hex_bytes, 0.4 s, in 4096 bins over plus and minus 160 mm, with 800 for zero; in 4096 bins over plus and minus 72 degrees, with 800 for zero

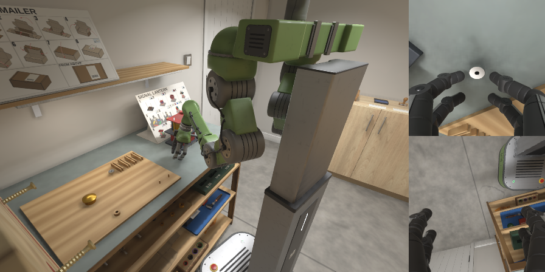R 527 546 1097, 0 100 0, -76 0 -65, 126, tips 18 -74 147, 18 74 147, -18 74 147, -18 -74 147. L -122 600 899, -28 96 -7, 25 0 -97, 35, tips 18 25 146, 18 -26 146, -18 -25 146, -18 26 146. Base. Camera 635, 1 48 88, 100 -3 0

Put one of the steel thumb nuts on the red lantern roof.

8008008008008008000008008008008008008008008008008008008008207FC883800800800B8280081A8168007DB8148007DB814800835814800800800
